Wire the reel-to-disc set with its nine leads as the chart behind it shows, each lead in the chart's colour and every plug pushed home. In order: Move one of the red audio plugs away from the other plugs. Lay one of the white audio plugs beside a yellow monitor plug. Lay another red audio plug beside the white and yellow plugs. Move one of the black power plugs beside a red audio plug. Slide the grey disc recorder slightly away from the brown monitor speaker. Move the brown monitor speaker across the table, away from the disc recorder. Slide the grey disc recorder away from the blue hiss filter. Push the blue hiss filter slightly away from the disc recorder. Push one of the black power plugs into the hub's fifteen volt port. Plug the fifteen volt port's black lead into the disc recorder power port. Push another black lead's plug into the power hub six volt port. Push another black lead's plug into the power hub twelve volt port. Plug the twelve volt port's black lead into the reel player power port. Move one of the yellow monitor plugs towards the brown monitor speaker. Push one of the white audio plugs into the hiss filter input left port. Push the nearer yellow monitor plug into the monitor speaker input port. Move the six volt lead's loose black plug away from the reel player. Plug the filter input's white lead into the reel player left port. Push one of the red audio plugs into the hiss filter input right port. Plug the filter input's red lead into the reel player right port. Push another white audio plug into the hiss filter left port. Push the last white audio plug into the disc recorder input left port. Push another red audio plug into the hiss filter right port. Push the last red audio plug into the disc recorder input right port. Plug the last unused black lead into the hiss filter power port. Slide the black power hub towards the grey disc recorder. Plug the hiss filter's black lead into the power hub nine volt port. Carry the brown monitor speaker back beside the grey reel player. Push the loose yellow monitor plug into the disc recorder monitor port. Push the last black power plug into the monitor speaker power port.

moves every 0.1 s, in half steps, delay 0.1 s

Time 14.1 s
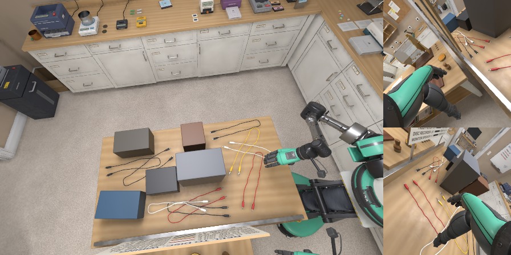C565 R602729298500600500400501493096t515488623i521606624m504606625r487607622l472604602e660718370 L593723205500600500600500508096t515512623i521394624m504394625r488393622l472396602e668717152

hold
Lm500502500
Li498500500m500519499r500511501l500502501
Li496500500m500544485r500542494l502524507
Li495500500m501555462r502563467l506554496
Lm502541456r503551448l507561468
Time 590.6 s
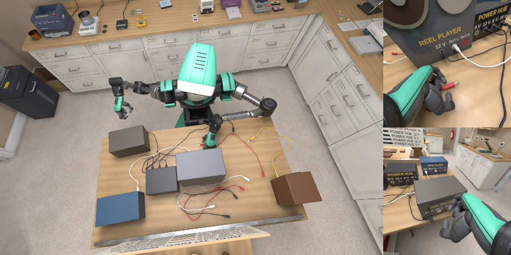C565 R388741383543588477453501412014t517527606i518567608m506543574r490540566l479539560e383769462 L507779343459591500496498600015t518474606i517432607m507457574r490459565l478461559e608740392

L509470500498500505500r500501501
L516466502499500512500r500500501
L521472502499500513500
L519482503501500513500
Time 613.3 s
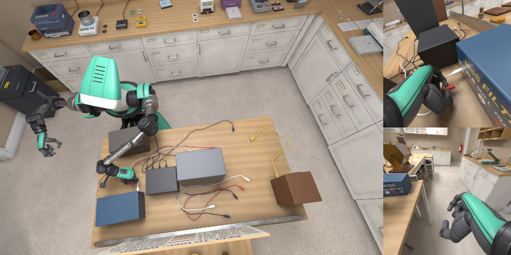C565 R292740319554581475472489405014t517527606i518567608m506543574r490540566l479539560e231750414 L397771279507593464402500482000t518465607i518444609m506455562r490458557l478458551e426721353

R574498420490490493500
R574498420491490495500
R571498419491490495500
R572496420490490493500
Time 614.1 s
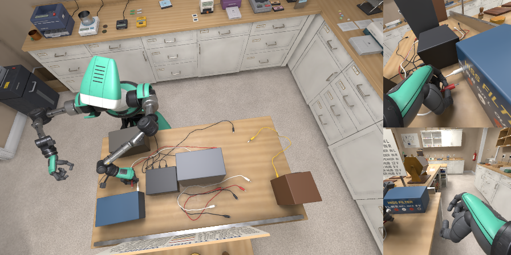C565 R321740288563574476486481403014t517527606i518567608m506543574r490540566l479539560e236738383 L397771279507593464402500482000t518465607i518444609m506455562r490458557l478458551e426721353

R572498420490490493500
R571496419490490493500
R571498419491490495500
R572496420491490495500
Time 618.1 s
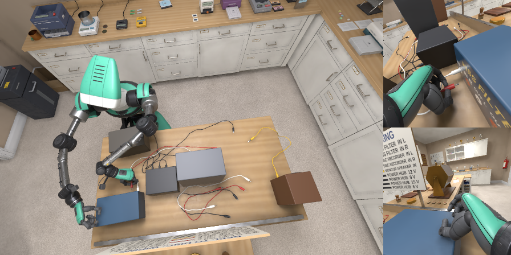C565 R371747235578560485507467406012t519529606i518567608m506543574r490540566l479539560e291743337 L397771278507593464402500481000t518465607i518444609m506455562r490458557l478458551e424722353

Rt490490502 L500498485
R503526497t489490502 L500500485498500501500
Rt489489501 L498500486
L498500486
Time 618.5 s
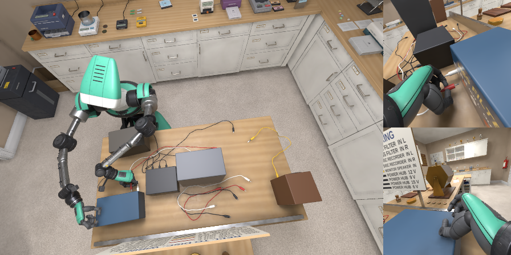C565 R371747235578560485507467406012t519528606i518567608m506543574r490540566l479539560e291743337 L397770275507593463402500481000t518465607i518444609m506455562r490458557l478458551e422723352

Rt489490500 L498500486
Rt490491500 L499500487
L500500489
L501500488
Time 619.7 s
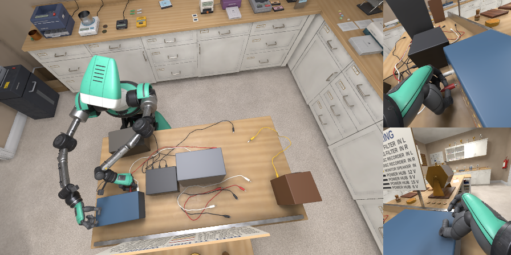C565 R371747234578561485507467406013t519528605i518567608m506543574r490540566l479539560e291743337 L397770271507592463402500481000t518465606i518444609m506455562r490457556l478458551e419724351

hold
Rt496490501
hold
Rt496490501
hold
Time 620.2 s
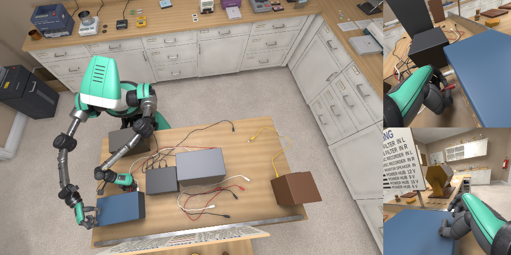C565 R370747234578561485507467406013t521528605i518567608m506543574r490540566l479539560e291743337 L397770271507593463402500481000t518465606i518444609m506455562r490457556l478458551e419724351

hold
R505524502t496490501
hold
hold
R507524501
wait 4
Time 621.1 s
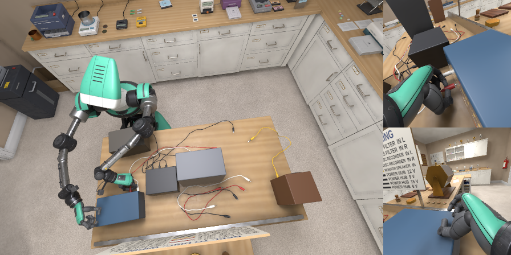C565 R370747234578560485507467406013t522528604i518567608m506543574r490540566l479539560e291743337 L397770271507593463402500481000t518465606i518444609m506455562r490457556l478458551e419724351

hold
Rt496490502 L501500497502502499500
L502498495504504500500
L504500489503502501500
L503500486500498500500
R509524500 L501502482500496500500
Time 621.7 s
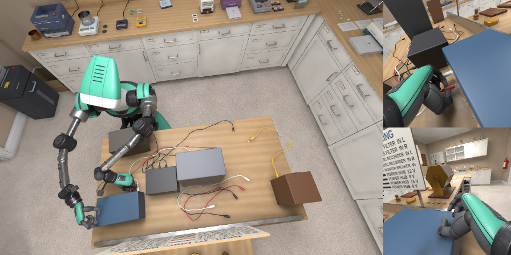C565 R370748234578560485507467406012t522528605i518567608m506543574r490540566l479539560e291744337 L397770270506593465402500482000t518465606i518444609m506455562r490457556l478458551e418724351

L502502479500494500500
R508526499t495489501 L503502477500494500500
L503504477500496500500
R508528499 L504504479498496501500
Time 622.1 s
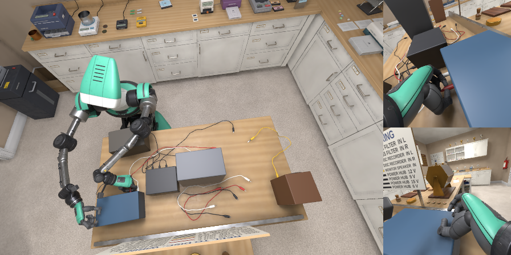C565 R370748235578560485507466406012t522528605i518567608m506543574r490540566l479539560e291744337 L397770269508593465402500479000t516464606i518443609m506455562r490457556l478458551e414726351

Rt494489502 L503504477
L504504479499498498500
hold
R507530495
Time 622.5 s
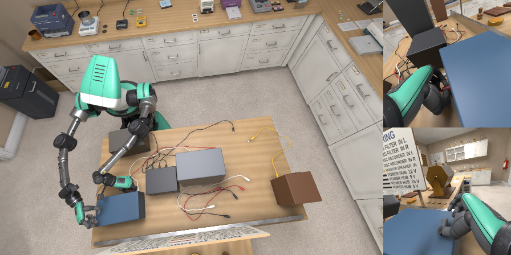C565 R370747235578560485507466406012t521528605i518567608m506543574r490540566l479539560e291744337 L397770268509593465403500476000t513464606i518443609m506455562r490457556l478458551e411728351

hold
hold
hold
Rt495489502
hold
hold
R507530495
hold
hold
hold
hold
R507532495
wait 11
Rt493489502
Rt493489501
hold
hold
hold
hold
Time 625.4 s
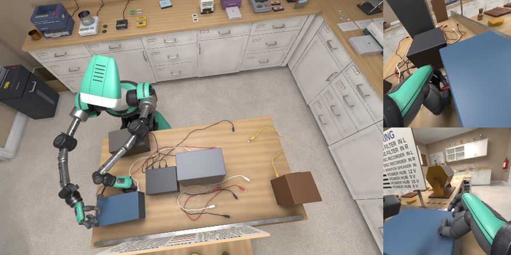C565 R370748235578560485507467406012t522529605i518567608m506543574r490540566l479539560e291744337 L397770268509593465403501476000t513463606i518443609m506455562r490457556l478458551e410728350

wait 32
Rt494489502
hold
hold
hold
hold
hold
hold
hold
hold
hold
hold
hold
hold
hold
hold
hold
hold
hold
hold
hold
hold
Re503532501
Re509546500
Re511550500
Re513548501
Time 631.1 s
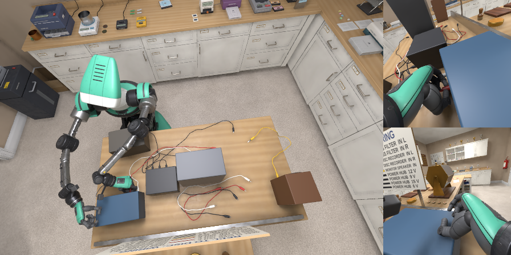C565 R370747235578560485507466406012t522529605i518567608m506543574r490540566l479539560e293749337 L397770268509593465403501476000t513463606i518443609m506455562r490457556l478458551e410728350

R507534495e516548502
Re519546503
Re521546504
R508536494e526546504
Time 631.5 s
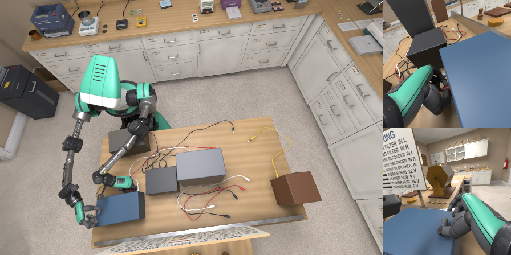C565 R370747235578560485508466406011t522529604i518567608m506543574r490540566l479539560e296754337 L397770268509593465403501476000t513463606i518443609m506455562r490457556l478458551e410728350

R508536494500500500500e528546505
Re529542507
hold
hold
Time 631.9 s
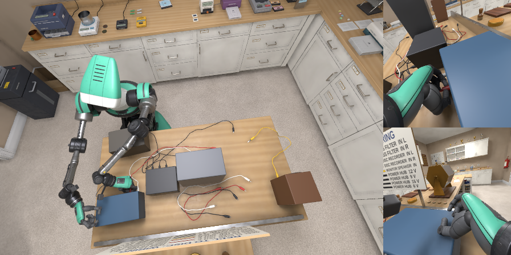C565 R370747235579560485508466406011t522529604i518567608m506543574r490540566l479539560e302759337 L397770268509593465403501476000t513463606i518443609m506455562r490457556l478458551e410728350

hold
hold
hold
R508536494t493489502
hold
hold
Rt492488502
hold
hold
Rt492488502
hold
Rt492488502
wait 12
R506528493t493486502i500501499 L501502493500506500500t506482489i505520487
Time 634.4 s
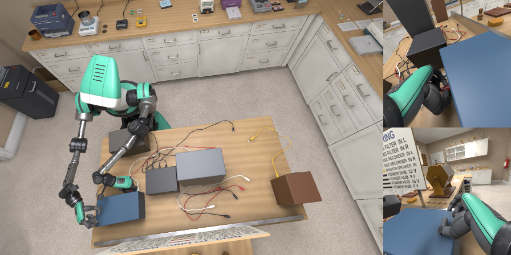C565 R370747235579560485508466406011t522530604i518567608m506543574r490540566l479539560e302759337 L397770268509593465403501476000t513463606i518443609m506455562r490457556l478458551e410728350

R508516494t494493502i500497498m500500498r500500498l500500498 L501502502500510500500t502494497i501508496
R513494494t495499500i501492496m500500497r500500497 L500502504501508502500t500501500i500499500
R520470496t496507498i502487495m500500497l501500497 L499500503t499501500
R538444492496504500500t497498501i499505502m500500502r500500502l500500501 L499496507t499502500i500498500
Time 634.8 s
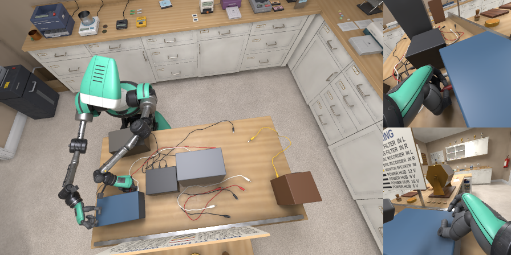C565 R371746234578561485508467406011t518527605i518562605m507543572r490540564l479539558e304757337 L397770268507593464402500480001t514465606i518442609m506455562r490457556l478458551e415726351

R553426487496506502500m500500502r500500502 L498488516t499502500i500498500
R553420492498506501500m500500502l500500502 L499476529t500506500i499494499m500500502r500501501l500501501
R534418498m500500501r500500501 L503466538t502508501i499491499m500501506r500501502l500500503
R497414508500504500500 L518458547497502499500t503506500i499493499m500502507r500502506l500501504
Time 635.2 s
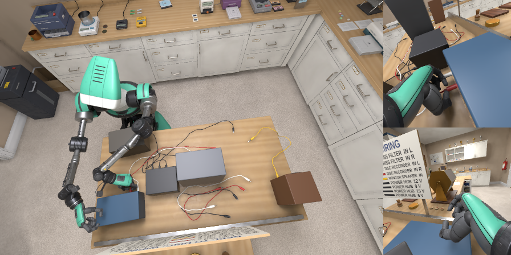C565 R380733232577561482506466406016t517525607i517569608m507543573r490540565l478539559e312745336 L397767271507593464402500481006t513468606i518439609m506455563r490457556l478458551e418723352

R466408517499502498500 L537454554497504497500t503503500m500501507r500501504l501502506
R449406522 L557450560495504498500m500500506r500503504e584444542
R447412523499500498500 L567450564496504500500r500502503l500500502e580428559
R457430521 L571450567496504500500t501500500r500501503l500500502e576424574
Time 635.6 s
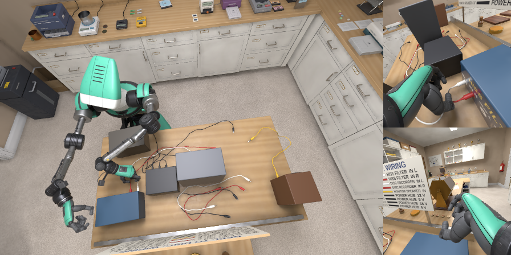C565 R375714235578560481504465406017t517524607i517569608m507543574r490540566l479539559e311734337 L403758282507592461401501483014t516474606i517432608m506457572r490460562l478460557e433715357

R471452515 L572452569497508499500m500500501e579444575
R488476507 L568460575500514500500e588470577
R496494502 L567470582500520500500r500499501l501501501
R499504498502500499500 L562480586500526500500r500499501
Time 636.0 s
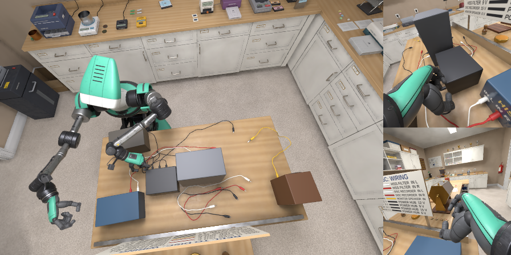C565 R369703238578560481504465406017t517524607i517569608m507543574r490540566l479539559e308729338 L418748296505590458401500490015t517474606i517432608m506457574r490461565l478460559e450703373

L561482589500530500500r500499501
L558484592500532500500
R501500502 L558484592500534500500e592574595
L558484592500534500500e581598591
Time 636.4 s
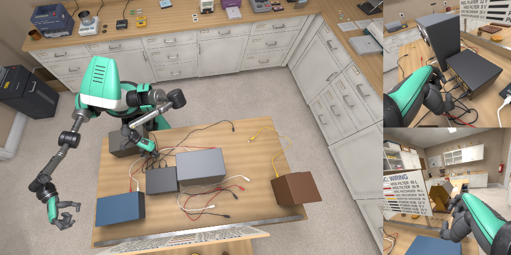C565 R369703238578560481503466406017t517524607i517569608m507543574r490540566l479539559e308729338 L430744315495590457401500510015t517474606i517432608m506457574r490460566l479461560e471708393

L562486591502532499500e567608593
L559486590502532499500e550606598
L559484590500532500500
L560482592500532500500
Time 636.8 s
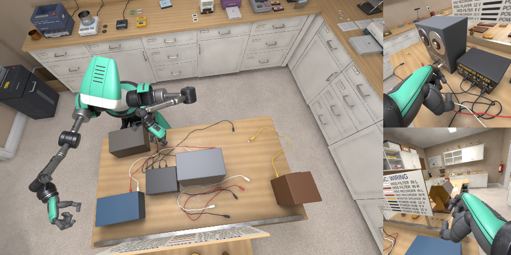C565 R369703238578560481503466406017t517524607i517569608m507543574r490540566l479539559e308729337 L441741334485590459406500534015t517474606i517432608m506457574r490460566l479461560e485729413

Re500500500 L560482592500532500500e500586614
L557486591502532499500e486574613
L557486591502532499500e473564612
L557486591500530500500e463560604
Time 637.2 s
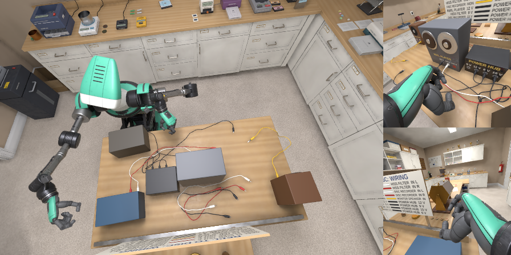C565 R369703238578560481503466406017t517524607i517569608m507543574r490540566l479539559e308729338 L453737353476590463416500555015t517474606i517432608m506457574r490460566l479461560e486748437

L558492588501528502500e456552594
L557502586501522502500e451550583
L556514587499516503500e440548583
L555522585499510503500
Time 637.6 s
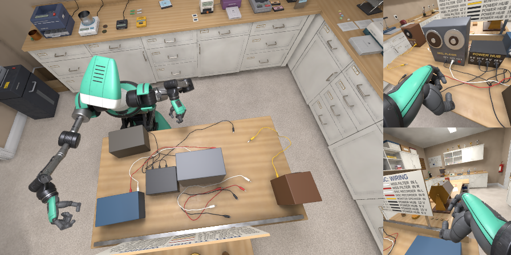C565 R369703238578560481503466406017t517524607i517569608m507543574r490540566l479539559e308729338 L466736375468589468430500571015t517474606i517432608m506457574r490460566l479461560e473762461

L552524580499508503500
L543522562499506503500
L529516542
L513508520
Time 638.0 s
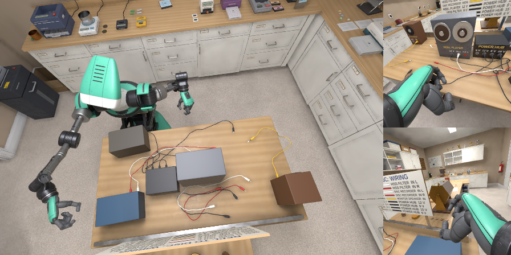C565 R369703238578560481503466406017t517524607i517569608m507543574r490540566l479539559e308729338 L475741389464588468433500574015t517474606i517432608m506457574r490460566l479461560e465769468

L503502507500500500500
hold
hold
B500501500
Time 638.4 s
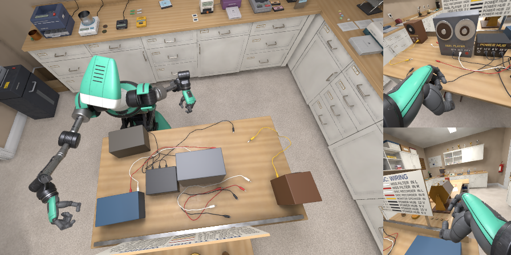C565 R369703238578560481503466406017t517524607i517569608m507543574r490540566l479539559e308729338 L477742391464588468434500575015t517474606i517432608m506457574r490460566l479461560e463771469

B498508500
B496519500
B494530500
B494533500
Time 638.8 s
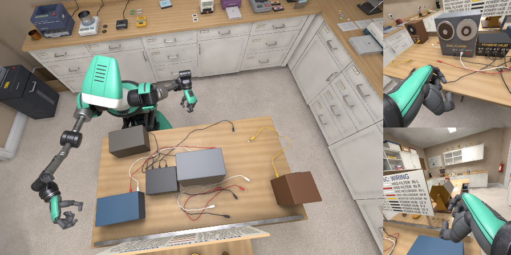C565 R373703239578559481503466406017t517524607i517569608m507543574r490540566l479539559e312729339 L481741393464588468433500575015t517474606i517432608m506457574r490460566l479461560e467771470

B495527500
B497514500
hold
B500501499
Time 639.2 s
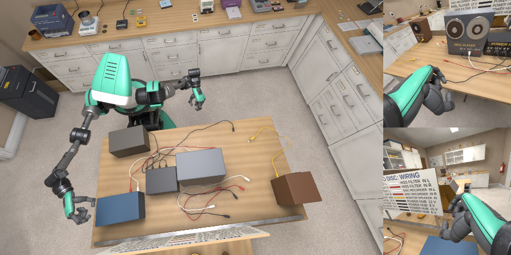C565 R384703243578560481504466406017t517524607i517569608m507543574r490540566l479539559e322729342 L492742396463587468433500575015t517474606i517432608m506457574r490460566l479461560e477771474

B500502499
B499504500
B499505501
B499506500
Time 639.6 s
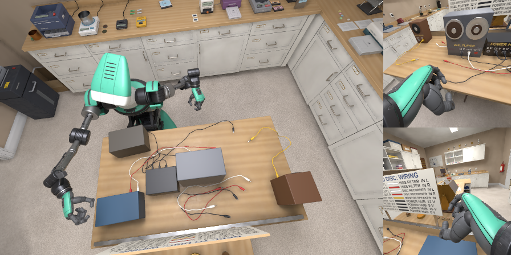C565 R384703243578560481503466406017t517524607i517569608m507543574r490540566l479539559e323729342 L492742396464588468433500575015t517474606i517432608m506457574r490460566l479461560e479771474

B499506500
L499500498 B498507500
B498507500
B498508500
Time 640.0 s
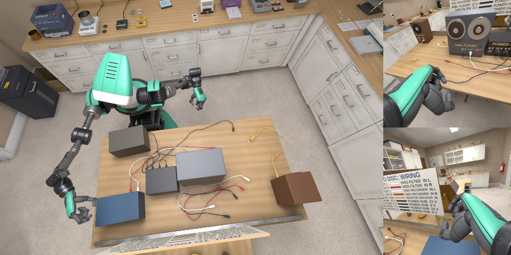C565 R387703244578560481503466406017t517524607i517569608m507543574r490540566l479539559e326729343 L495742397464588468434500575015t517474606i517432608m506457574r490460566l479461560e481771475

B499509500
B498510500
B498510500
B498511500
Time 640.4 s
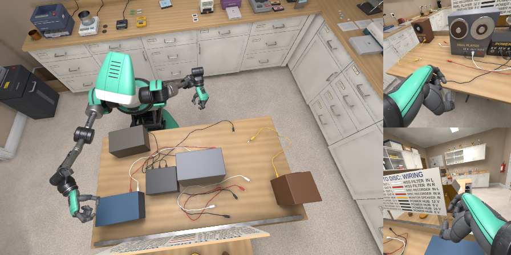C565 R390703245578560481503466406017t517524607i517569608m507543574r490540566l479539560e330729345 L499742398464588468434500575015t517474606i517432608m506457574r490460566l479461560e485771476

B498511499
B498511500
B498511500
B498511500
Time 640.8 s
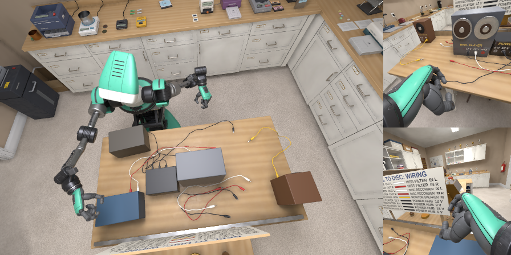C565 R395703246578560481503466406017t517524607i517569608m507543574r490540566l479539559e334729346 L503742399464588468434500575015t517474606i517432608m506457574r490460566l479461560e490771477

B498511500
B498510500
B498510500
B498510500
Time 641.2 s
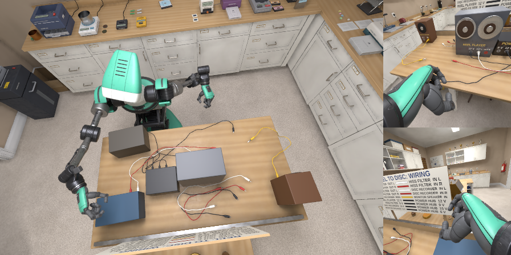C565 R399703247578560481503466406017t517524607i517569608m507543574r490540566l479539559e338729347 L507742401464588468434500575015t517474606i517432608m506457574r490460566l479461560e493771478

B498509500
B498508500
B498507500
B499507499
